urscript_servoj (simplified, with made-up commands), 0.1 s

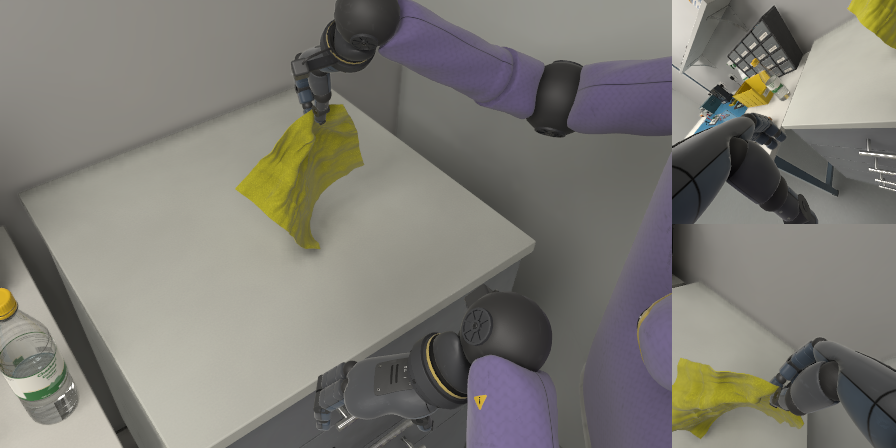R joints 41 44 -17 99 17 -109 63, 515 -466 225, 0 1 -100, 53 -84 -1, 0, tips 17 32 107, 26 42 108, 7 42 108. L joints 49 -1 -74 99 10 -103 76, 407 -76 124, 0 0 -100, -100 0 0, 83, tips 17 11 104, 26 -92 107, 7 -92 107. Torso joints 472. Camera 414 266 725, 7 -71 -70, -99 -11 1
right: servoj([0.7158, 0.7613, -0.3022, 1.7222, 0.2907, -1.9017, 1.0914])
right: rq_move(255)
right: set_thumb([0.017, 0.032, 0.107])
right: set_index([0.026, 0.042, 0.108])
right: set_middle([0.007, 0.042, 0.108])
left: servoj([0.8606, -0.0211, -1.2838, 1.7316, 0.1725, -1.7948, 1.3224])
left: rq_move(0)
left: set_thumb([0.017, 0.011, 0.104])
left: set_index([0.026, -0.092, 0.107])
left: set_middle([0.007, -0.092, 0.107])
set_torso([0.472])

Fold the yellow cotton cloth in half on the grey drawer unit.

right: servoj([0.7431, 0.7432, -0.3543, 1.8547, 0.3253, -2.0041, 1.1221])
right: set_thumb([0.018, 0.047, 0.102])
right: set_index([0.026, 0.034, 0.103])
right: set_middle([0.007, 0.037, 0.105])
left: servoj([0.8596, -0.0211, -1.2850, 1.7299, 0.1714, -1.7923, 1.3231])
set_torso([0.473])
